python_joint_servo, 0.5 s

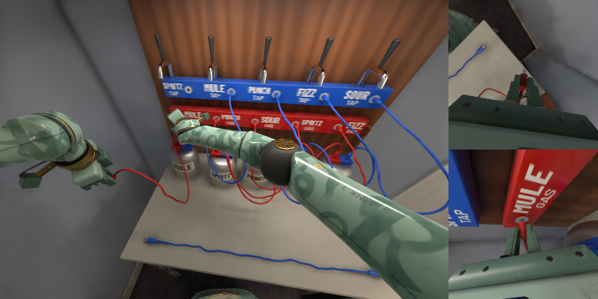R joints 82 -17 -94 39 20 -37 -25, 685 185 268, 86 41 -31, -7 -50 -87, 15. L joints 90 74 -86 130 108 -105 30, 397 332 246, 23 9 -97, 83 51 24, 14. Torso joints 374. Base. Camera 130 -3 616, 72 -1 -69, -2 -100 0
right.servo_j([1.429, -0.298, -1.648, 0.684, 0.347, -0.643, -0.443])
right.gripper.move(0.015)
left.servo_j([1.571, 1.300, -1.497, 2.261, 1.882, -1.834, 0.522])
left.gripper.move(0.014)
torso.move(0.374)
base.move(0.000, 0.000, 0.000)

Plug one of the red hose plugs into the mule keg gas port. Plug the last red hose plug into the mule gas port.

right.servo_j([1.420, -0.441, -1.678, 0.357, 0.311, -0.454, -0.498])
right.gripper.move(0.000)
left.servo_j([1.566, 1.293, -1.497, 2.242, 1.879, -1.827, 0.507])
left.gripper.move(0.000)
